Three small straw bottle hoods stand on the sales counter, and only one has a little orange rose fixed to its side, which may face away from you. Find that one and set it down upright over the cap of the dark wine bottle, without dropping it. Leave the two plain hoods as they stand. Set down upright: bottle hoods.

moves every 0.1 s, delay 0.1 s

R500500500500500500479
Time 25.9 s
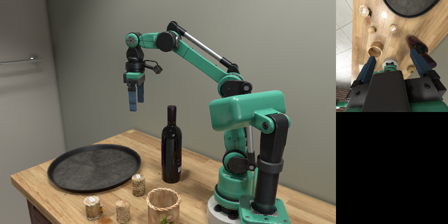C519 R477562442500600500515500599076

R496504497
R489511493500500498500
R482518488
R477524485499500498500
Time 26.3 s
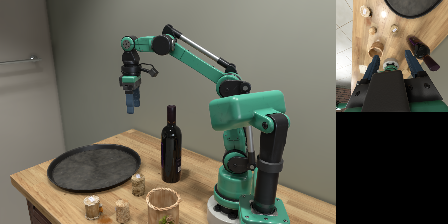C519 R473567439502600500515500599055

R473529482499500498500
R469533480500500498500
R468537479500500498500
R470538479499500498500
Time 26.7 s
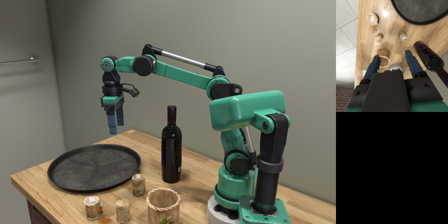C519 R460581431505600500515500599055

R472539480499500498500
R473540481500500498500
R475543483500500498500
R479546484499500498500
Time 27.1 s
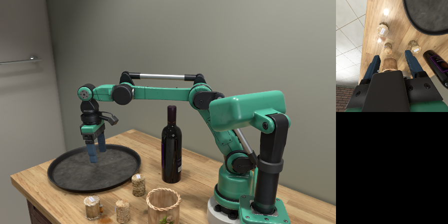C519 R448600423509600499515500599055

R485542488499500498500
R491538491500500498500
R496532494500500498500
R500522498499500498500
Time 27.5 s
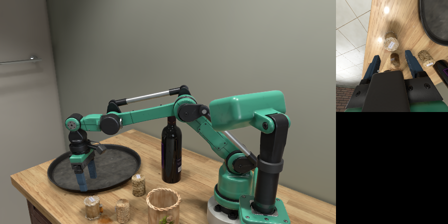C519 R443616418512599498515500599055

R501513499
R500505500
R500501500
hold
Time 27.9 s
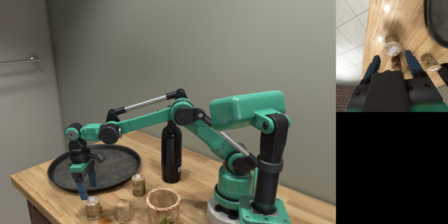C519 R443620418513599498515500599055

hold
R501505500
R502513501
R502519501
R502522501501500499500
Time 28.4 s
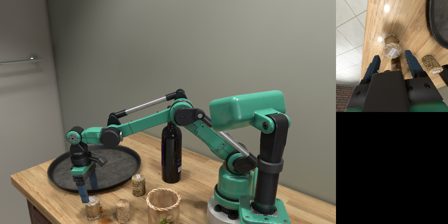C519 R444625418513599498515500599055

R502518500
R502512499
R501506500
hold
